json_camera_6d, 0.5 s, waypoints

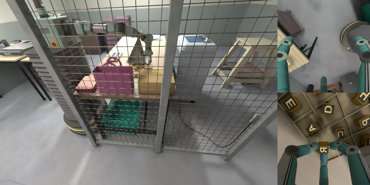R 98 -304 1203, 4 78 63, -42 -56 72, 20, tips 0 -22 146, 18 10 146, -10 6 143. L -1056 -712 1449, 4 78 63, 98 7 -16, 142, tips 0 82 147, 71 -41 147, -71 -41 147. Base. Camera 579, -5 -78 -63
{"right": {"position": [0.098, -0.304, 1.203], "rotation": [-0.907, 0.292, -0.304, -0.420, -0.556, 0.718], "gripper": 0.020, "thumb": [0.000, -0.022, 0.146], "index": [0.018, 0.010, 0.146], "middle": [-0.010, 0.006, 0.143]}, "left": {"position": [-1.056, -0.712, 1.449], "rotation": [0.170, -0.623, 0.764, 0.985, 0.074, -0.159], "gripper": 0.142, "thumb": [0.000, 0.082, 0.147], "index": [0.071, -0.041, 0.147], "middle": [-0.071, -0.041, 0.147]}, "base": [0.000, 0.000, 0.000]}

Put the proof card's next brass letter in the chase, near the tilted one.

{"right": {"position": [-0.006, -0.295, 1.173], "rotation": [-0.864, 0.342, -0.369, -0.502, -0.525, 0.688], "gripper": 0.004, "thumb": [0.000, -0.007, 0.139], "index": [0.004, -0.006, 0.136], "middle": [-0.003, 0.001, 0.139]}, "left": {"position": [-1.056, -0.712, 1.449], "rotation": [0.170, -0.623, 0.764, 0.985, 0.074, -0.158], "gripper": 0.142, "thumb": [0.000, 0.082, 0.147], "index": [0.071, -0.041, 0.147], "middle": [-0.071, -0.041, 0.147]}, "base": [0.000, 0.000, 0.000]}
